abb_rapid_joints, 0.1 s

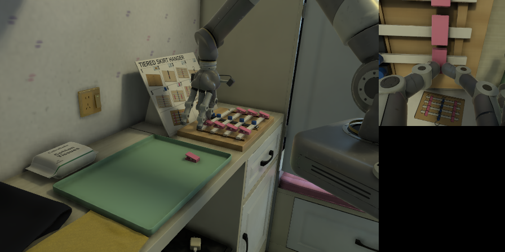R joints 2 38 10 95 -23 57 -122, 640 48 75, 0 0 -100, -46 89 0, 1, tips 0 -15 176, 30 100 174, 0 10 178, -30 109 170. Torso joints 756. Base. Camera -228 649 418, 80 -49 -34, -51 -86 2
MoveAbsJ [2.3,37.6,9.6,94.8,-23.2,56.5,-121.9], vmax, fine, tool0;
g_MoveTo 1.2;
Set_thumb [0.0,-14.9,175.6];
Set_index [30.3,100.1,174.0];
Set_middle [0.0,9.6,177.7];
Set_ring [-30.3,108.7,169.6];
Set_torso [755.9];
Set_base [0.0,0.0,0.0];

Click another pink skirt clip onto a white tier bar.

MoveAbsJ [2.3,38.0,9.7,94.8,-23.2,56.7,-122.0], vmax, fine, tool0;
g_MoveTo 0.0;
Set_thumb [0.0,-10.9,173.6];
Set_index [30.3,104.1,172.0];
Set_middle [0.0,3.6,174.7];
Set_ring [-30.3,112.7,166.6];
